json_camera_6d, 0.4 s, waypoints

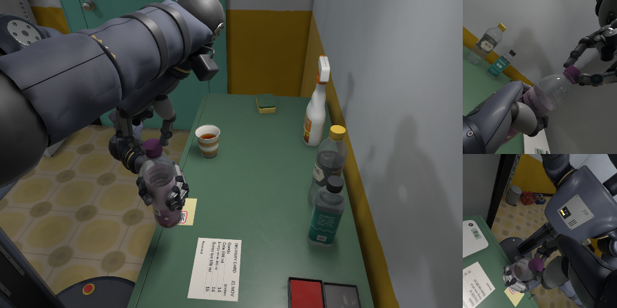R -138 -19 543, 1 74 68, -95 22 -22, 23, tips 13 28 124, 24 66 126, 5 66 125, -10 43 56, -22 42 50. L -137 86 593, 9 65 -75, -99 11 -1, 24, tips 16 -28 122, 21 -71 124, 4 -63 123, -12 -66 121, -27 -76 109. Camera 1506, -2 -76 -65
{"right": {"position": [-0.138, -0.019, 0.543], "rotation": [0.308, 0.640, -0.704, -0.951, 0.218, -0.218], "gripper": 0.023, "thumb": [0.013, 0.028, 0.124], "index": [0.024, 0.066, 0.126], "middle": [0.005, 0.066, 0.125], "ring": [-0.010, 0.043, 0.056], "little": [-0.022, 0.042, 0.050]}, "left": {"position": [-0.137, 0.086, 0.593], "rotation": [-0.077, -0.751, -0.656, -0.993, 0.114, -0.014], "gripper": 0.024, "thumb": [0.016, -0.028, 0.122], "index": [0.021, -0.071, 0.124], "middle": [0.004, -0.063, 0.123], "ring": [-0.012, -0.066, 0.121], "little": [-0.027, -0.076, 0.109]}}

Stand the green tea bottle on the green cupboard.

{"right": {"position": [-0.139, -0.020, 0.543], "rotation": [0.204, 0.665, -0.718, -0.979, 0.150, -0.139], "gripper": 0.008, "thumb": [0.027, 0.067, 0.106], "index": [0.020, 0.043, 0.117], "middle": [0.006, 0.048, 0.117], "ring": [-0.010, 0.044, 0.055], "little": [-0.022, 0.042, 0.051]}, "left": {"position": [-0.137, 0.086, 0.593], "rotation": [-0.075, -0.748, -0.660, -0.993, 0.119, -0.023], "gripper": 0.009, "thumb": [0.017, -0.050, 0.116], "index": [0.021, -0.057, 0.122], "middle": [0.004, -0.063, 0.122], "ring": [-0.012, -0.067, 0.122], "little": [-0.027, -0.073, 0.109]}}
